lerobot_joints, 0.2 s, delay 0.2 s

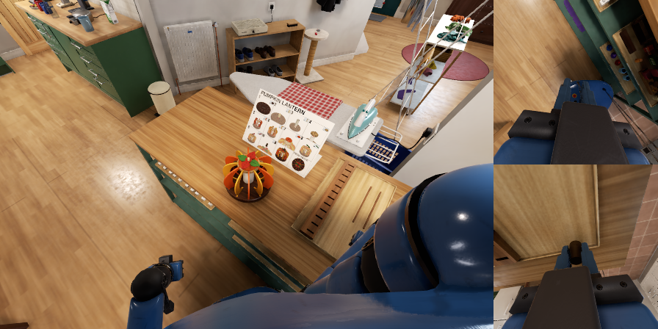R joints 70 -9 107 -2 -108 -12, 161 -462 912, -9 15 -98, -85 -52 0, 24. L joints -10 -31 128 0 -74 0, 322 173 949, 37 -7 -93, -18 -98 0, 22. Torso joints 823. Base. Camera 101 -22 1741, 58 -18 -80, -30 -95 0
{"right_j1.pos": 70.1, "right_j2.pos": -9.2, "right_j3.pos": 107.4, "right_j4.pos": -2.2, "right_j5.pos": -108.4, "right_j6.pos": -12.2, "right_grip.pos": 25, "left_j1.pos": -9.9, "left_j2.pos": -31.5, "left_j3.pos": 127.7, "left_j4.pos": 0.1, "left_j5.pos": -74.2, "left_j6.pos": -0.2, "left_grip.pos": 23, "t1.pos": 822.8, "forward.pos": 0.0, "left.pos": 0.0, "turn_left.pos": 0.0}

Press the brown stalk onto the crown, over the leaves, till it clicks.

{"right_j1.pos": 60.4, "right_j2.pos": -10.3, "right_j3.pos": 114.6, "right_j4.pos": 2.0, "right_j5.pos": -111.7, "right_j6.pos": 6.6, "right_grip.pos": 0, "left_j1.pos": -9.9, "left_j2.pos": -31.5, "left_j3.pos": 127.7, "left_j4.pos": 0.1, "left_j5.pos": -74.3, "left_j6.pos": -0.2, "left_grip.pos": 23, "t1.pos": 822.8, "forward.pos": 0.2, "left.pos": 0.0, "turn_left.pos": 0.0}
